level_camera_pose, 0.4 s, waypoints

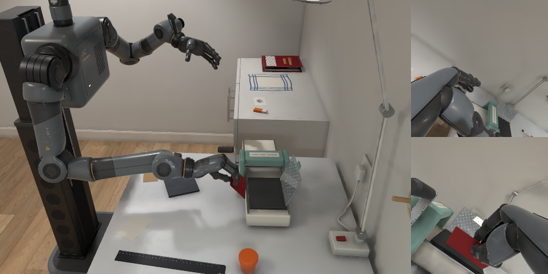R 70 703 890, 70 71 1, 71 -70 0, 0, tips 17 38 122, 24 52 124, 6 51 123, -13 50 120. L -21 451 1276, 25 34 -91, -93 -18 -32, 96, tips 17 13 122, 29 -106 124, 6 -107 125, -18 -107 121. Camera 1574, -1 53 85, 100 2 0
R518676472570571501571430500000t500500500i500500500m500500500r500500500 L495613569525534409407482468096t500500500i500500500m500500500r500500500

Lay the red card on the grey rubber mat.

R501675477569572505572430504000t501505498i500495498m500499499r500499500
